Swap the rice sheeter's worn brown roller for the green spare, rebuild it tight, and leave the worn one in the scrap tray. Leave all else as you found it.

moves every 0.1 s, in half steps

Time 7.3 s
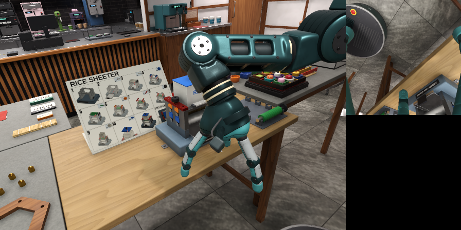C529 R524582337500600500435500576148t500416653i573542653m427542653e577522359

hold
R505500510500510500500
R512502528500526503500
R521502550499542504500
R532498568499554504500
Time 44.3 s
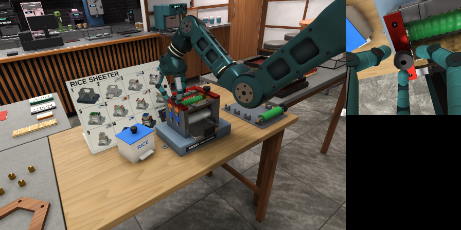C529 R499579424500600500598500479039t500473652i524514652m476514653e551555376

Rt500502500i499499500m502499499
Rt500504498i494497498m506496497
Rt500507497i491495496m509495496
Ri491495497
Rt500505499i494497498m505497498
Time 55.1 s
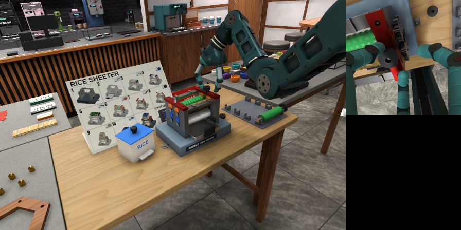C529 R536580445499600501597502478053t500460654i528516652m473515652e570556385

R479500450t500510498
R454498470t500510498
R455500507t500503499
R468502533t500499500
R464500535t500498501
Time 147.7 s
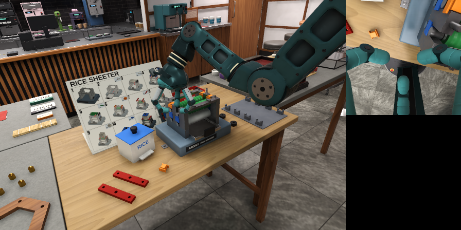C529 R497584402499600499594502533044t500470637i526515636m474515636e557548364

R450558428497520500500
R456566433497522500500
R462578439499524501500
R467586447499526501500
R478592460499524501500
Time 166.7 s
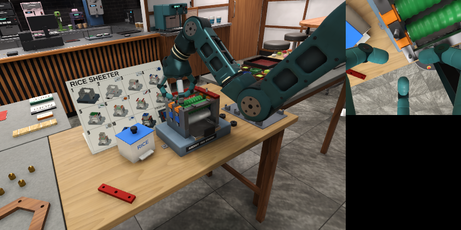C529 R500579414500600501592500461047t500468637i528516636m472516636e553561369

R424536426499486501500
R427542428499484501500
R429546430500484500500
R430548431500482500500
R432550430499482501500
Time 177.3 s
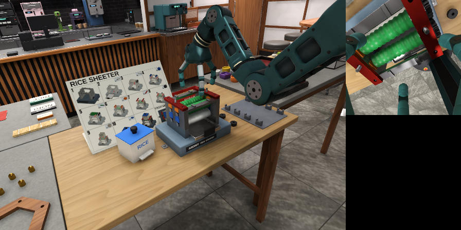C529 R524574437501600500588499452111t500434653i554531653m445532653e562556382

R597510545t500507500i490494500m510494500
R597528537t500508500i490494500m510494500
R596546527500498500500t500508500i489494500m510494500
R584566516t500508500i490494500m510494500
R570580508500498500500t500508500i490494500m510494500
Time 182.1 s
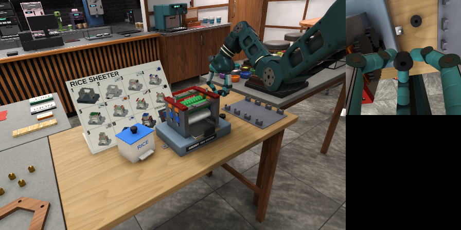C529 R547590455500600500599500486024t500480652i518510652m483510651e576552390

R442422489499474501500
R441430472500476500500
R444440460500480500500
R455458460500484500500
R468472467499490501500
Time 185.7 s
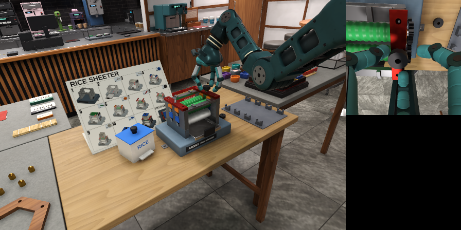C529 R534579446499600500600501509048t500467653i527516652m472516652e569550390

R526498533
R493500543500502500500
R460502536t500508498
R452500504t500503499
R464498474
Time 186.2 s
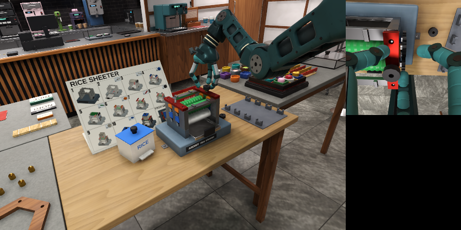C529 R530579453499600500600501508047t500469652i527516652m472516652e566544395

R458498469t500499500
R448500473m504498500
R461502460m508495499
R490502444m509495498
R523502458m504498499
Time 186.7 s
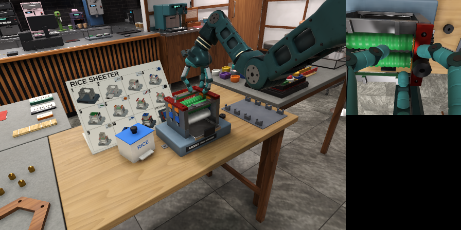C529 R523579443499600500600501509047t500468652i527516652m472516652e563550389

R545500482m501500500
R549500480m499501500
R547500468
R549500489i491495498
R550500520i491495498
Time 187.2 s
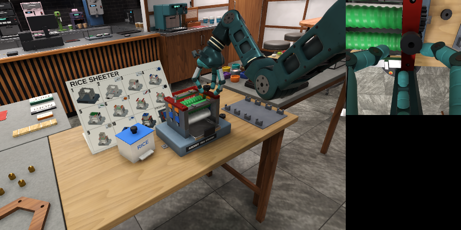C529 R533579438499600500600501509051t500468652i532518653m473516652e569555385

R525502540i497498500
R496502545i500500501
R496500551
R506502555i501501500
R490502551t500509499
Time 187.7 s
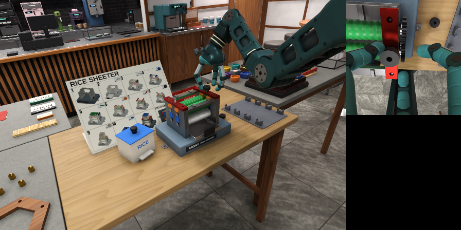C529 R535579447499600500600501510053t500460653i527516653m472516652e570549392

R460500536t500510499
R452498501t500504500
R461500471t500499500
R460500470
R450500477
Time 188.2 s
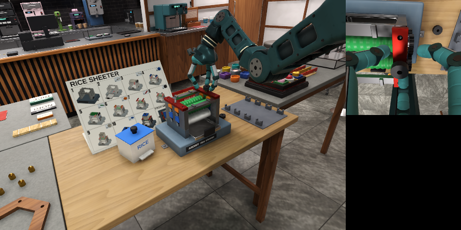C529 R528579449499600500600501509052t500468652i528516652m466520653e565546393

R464502463m508496499
R490502444m509495499
R524502457m503498500
R542498482
R548500479m499501500
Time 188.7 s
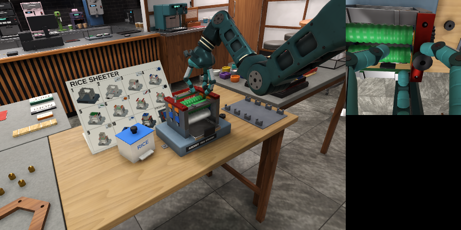C529 R526579441499600501600501509052t500468652i534520654m473515652e565552387

R544500468i493496499
R549500489i490494498
R552500521i490494498
R527502542i497498499
R496502545i501500500
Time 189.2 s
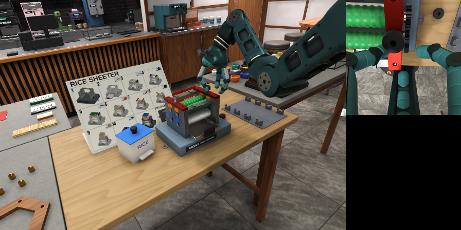C529 R537580441499600499600501509047t500467652i526515652m472516652e571553388

R496500551
R507502556t500505499
R490502551t500509498
R460500536t500510498
R452498501t500504499
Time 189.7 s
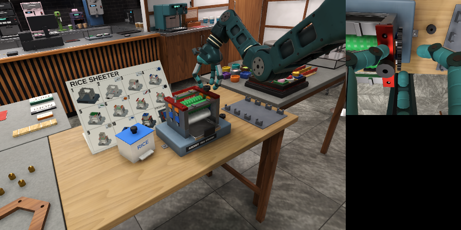C529 R533580453499600499600501509047t500469652i527516652m472516652e568545395

R461498471t500499500
R460500470
R450502477
R464502463m507496498
R490502444m509495498
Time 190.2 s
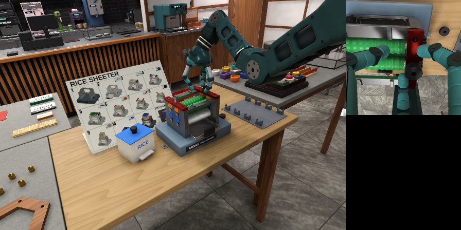C529 R523580446499600500600501509049t500468652i527516652m470518653e563548391

R521500457m504498499
R542498482m501500500
R549500480m499501501
R547500468
R551500487i491495498
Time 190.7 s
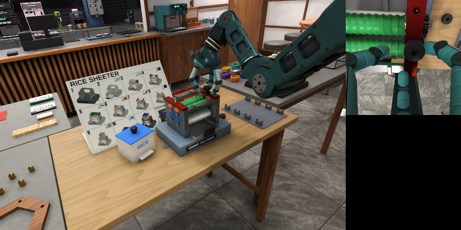C529 R530580440499600501600501509053t500468652i535520654m473516652e568555385

R552500521i490494498
R524502542i497498500
R496502545i501500500
R496500551
R507502556t500505500
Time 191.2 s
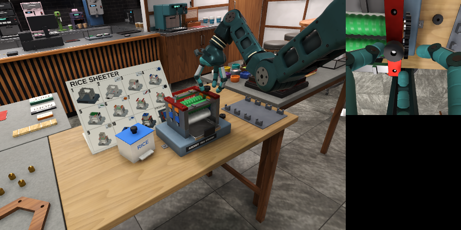C529 R536580444499600500599502510051t500462653i527516652m472516653e570550391

R489502553t500509499
R460500536t500510498
R452498501t500504499
R461498471t500499500
R460500470
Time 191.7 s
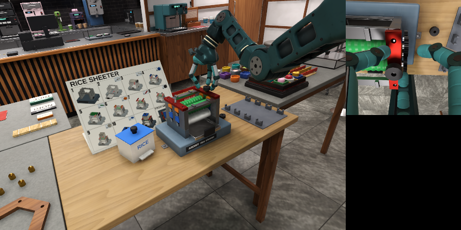C529 R530580451499600500600501508050t500469652i528516652m468518654e566546394

R450502477m504497498
R464502463m508496497
R490502444m509495497
R524500457m504498499
R542498482m500500501
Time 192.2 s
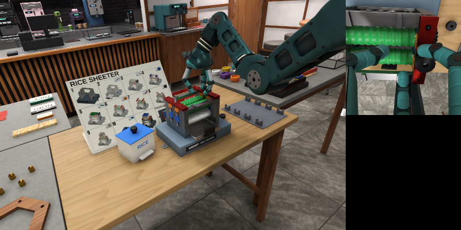C529 R523580441499600500600501509047t500468652i528516652m473515651e564552387

R549500480
R544500468i493496499
R549500489i490494498
R552500521i490494498
R521500542i497498499
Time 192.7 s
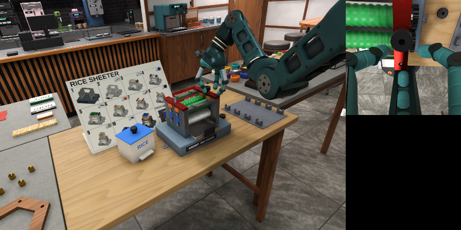C529 R536580439499600501600501509048t500468652i528516652m472516653e571555386

R484502543i501500500
R465500531
R465502517
R477500503t500502500
R491498497
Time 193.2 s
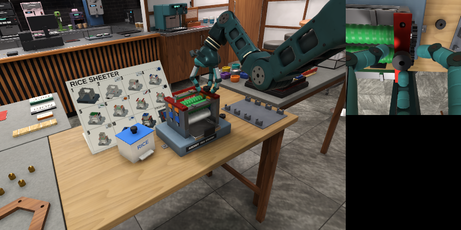C529 R531580446499600500600501509047t500467653i527516652m472516653e567550390

hold
hold
R514500502
R530500506
R533500517
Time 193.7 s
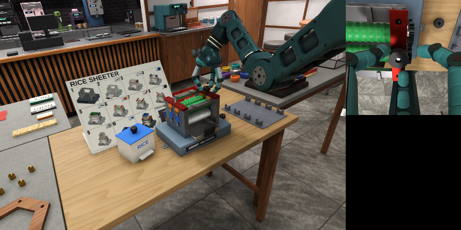C529 R533580446499600500600501509048t500467653i527516652m472516653e569551390

R522498529
R493500537
R464502532t500507498
R458500504
R467500477t500501500
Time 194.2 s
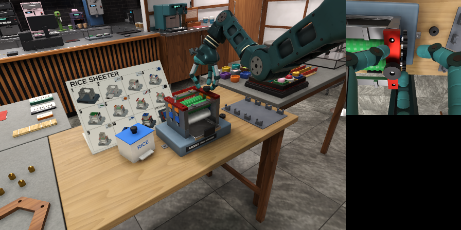C529 R531580452499600500600501508048t500469652i527516652m470517653e567545394

R464500471t500499500
R458500480
R469500468t500499500m506497498
R493502452m507496498
R520502461m503498499
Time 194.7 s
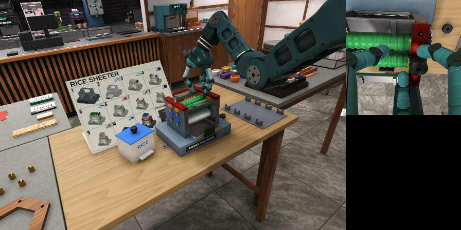C529 R524580444499600500600501509048t500468652i527516652m472516652e564551389

R538500483m500500501
R540502481m499501501
R536500471
R542500490i493496499
R546500519i492495498
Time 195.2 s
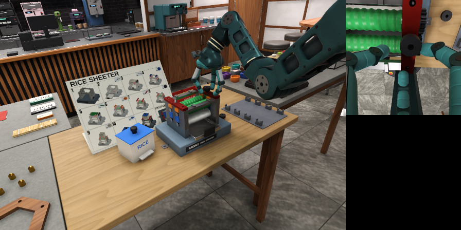C529 R533580439499600500600501509049t500468652i530517653m472516653e569555386

R522500538i497498500
R495500540i501500500
R497500544
R506500549t500504499
R489500547t500507499
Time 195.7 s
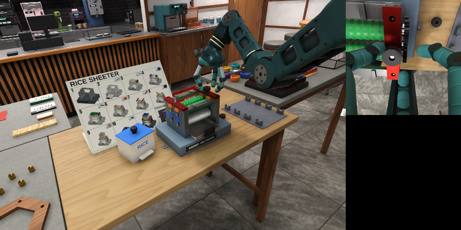C529 R535580448499600500600501509052t500462653i528516652m472516653e570549392

R466502533t500508498
R460500501t500504499
R470498474t500499500
R467500468
R463500478m502499499
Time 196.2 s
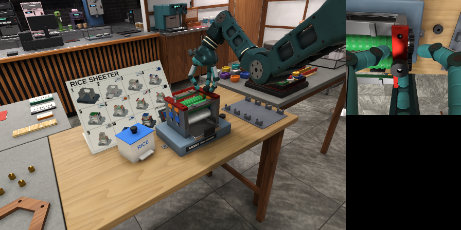C529 R528580449499600500600501509051t500468652i528516652m468518654e566547392

R471500470m504497498
R493502458m505497498
R519502468m502499499
R535498486
R538500483m499500501
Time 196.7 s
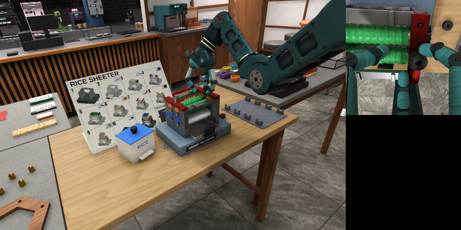C529 R527580442499600501600501509051t500468652i532518653m473516652e566552388

R535502475i496497499
R538500492i494497499
R539500517i494496499
R519500532i498499500
R495500534
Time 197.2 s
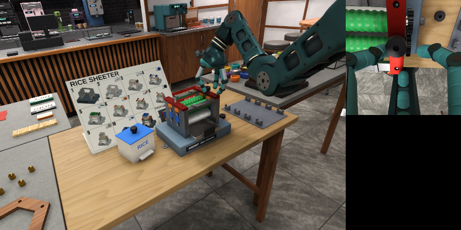C529 R536580442499600499600501509048t500467652i527515652m472516653e570553388

R497500541i501501500
R504500548t500502500
R488502541t500505499
R468500528t500506499
R463498501
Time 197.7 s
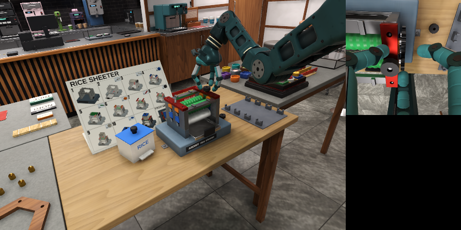C529 R533581451499600499600501509048t500467653i528516652m472516653e568546394

R475498477t500499500
R493500466t500499500
R505500469
R509502481
hold
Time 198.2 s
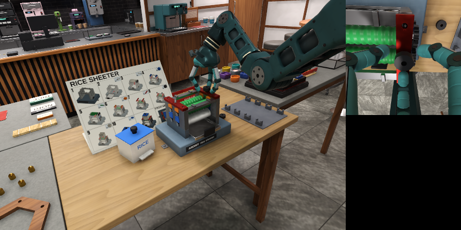C529 R530581445499600500600501509048t500468652i528516652m472516653e567551390

hold
hold
Rt500503500i498499500m503498500
Rt500508500i493496500m508495500
R500498500t500512500i490494500m511494500
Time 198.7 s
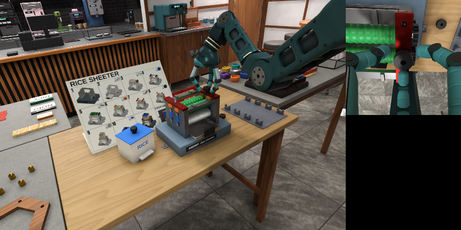C529 R531581445499600500600501509042t500471652i526515652m475515653e567551390

Rt500511500i490494500m509495500
Rt500507498i491495497m510495496
Rt500515492i482489489m519489488
Rt500519489i477486484m523486484
Rt500521489i475485483m525486484
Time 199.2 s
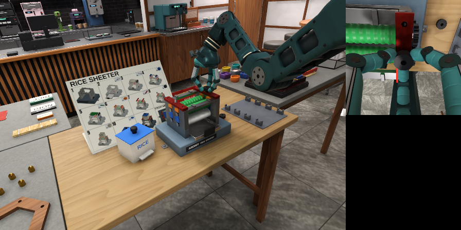C529 R531581445499600500600501509022t500480651i518510651m484509651e567551390

R501498501500502500500t500523487i471483480m527484481
R501498501500516500500t500524487i471483479m528484480
R501498501500530500500
R501498501500538500500
R501498501500540500500
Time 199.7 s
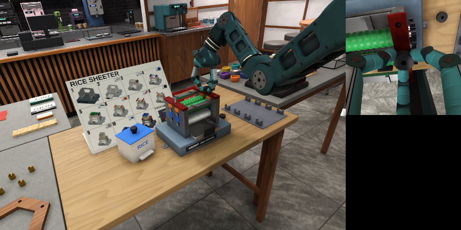C529 R530581445499600500599501488022t500481651i517510651m484509651e567553388

R501496501500540500500
R501496501500540500500
R501498501500540500500
R501498501500540500500
R503496500500540500500
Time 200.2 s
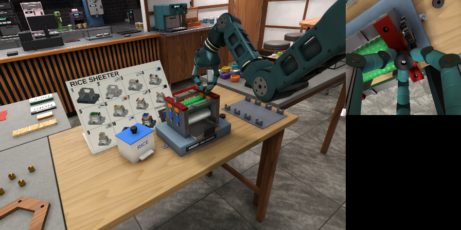C529 R530581445499600500588501453022t500480651i517510651m484509651e567556384

R503496500500540500500i470482479
R503498500500540500500
R503496500500540500500
R503496500500540500500
R503498500500538500500
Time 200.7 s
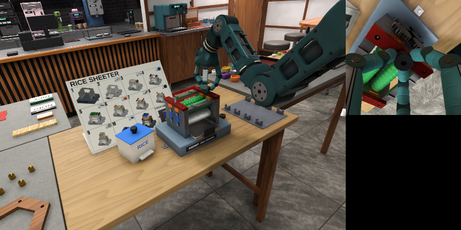C529 R530581445498600500567501426022t500480651i517510651m484509651e565558381

R503498500500524500500
hold
Rt500524486i472483479m529483479
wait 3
R500496497
R501494496
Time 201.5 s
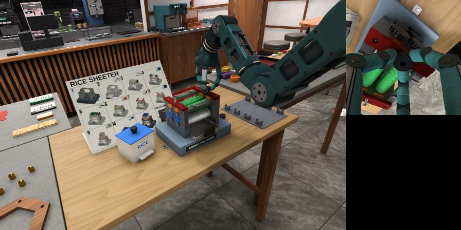C529 R531581445499600500562501422022t500481651i516509651m483510651e565558380

hold
hold
R500498497500500500500
hold
hold
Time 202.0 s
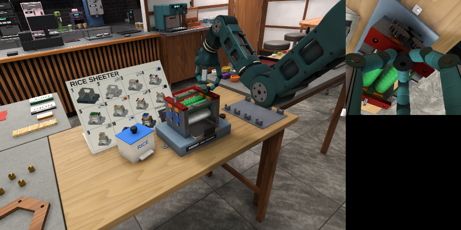C529 R531581445499600500563501422022t500480651i516509651m483510651e565558380

hold
R501500499500500500500
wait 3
Rt500517491i480488487m522487486
Rt500505498i494496497m507496497
Rt500499500i501500500m500500501
Rt500499500m499500500
R499500499t500499500i501501500m499501500
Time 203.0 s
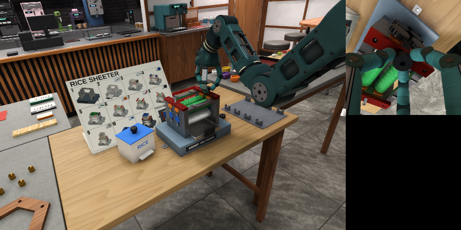C529 R531581445498600500563501422026t500478652i518510651m481511652e565558380

Rt500499499i502501499m498501499
Rt500494500i506503500m494504500
Rt500489500i510506500m492505500
Rt500492501i508505502
hold
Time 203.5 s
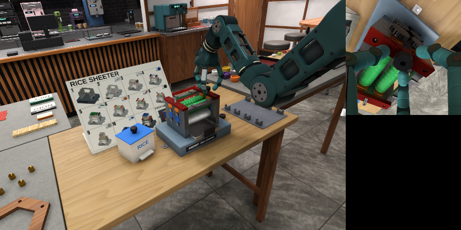C529 R531581445499600500563501422045t500468652i526515651m474515652e565558380

R500494500
R501476499500504500500
R504458501m499500501
R516458509501496499500
R529470519499488499500
